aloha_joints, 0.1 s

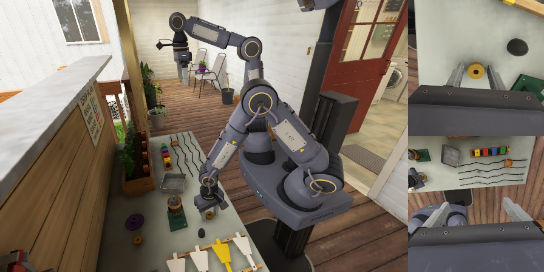R joints -56 15 -72 60 -5 110 -17, 391 -335 484, 0 0 -100, 0 -100 0, 110. L joints -40 55 -24 110 3 27 123, 404 50 13, 0 0 -100, 98 20 0, 47. Torso joints 569. Base. Camera 568 536 690, -26 -83 -50, -95 31 -3
[-0.701, 0.955, -0.423, 1.911, 0.046, 0.469, 2.146, 0.43, -0.971, 0.259, -1.259, 1.046, -0.096, 1.919, -0.303, 1.00, 0.569, 0.000, 0.000, 0.000]

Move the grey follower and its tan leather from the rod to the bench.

[-0.717, 0.920, -0.435, 1.915, 0.042, 0.503, 2.147, 0.43, -0.972, 0.258, -1.259, 1.046, -0.097, 1.918, -0.302, 1.00, 0.570, 0.000, 0.000, 0.000]
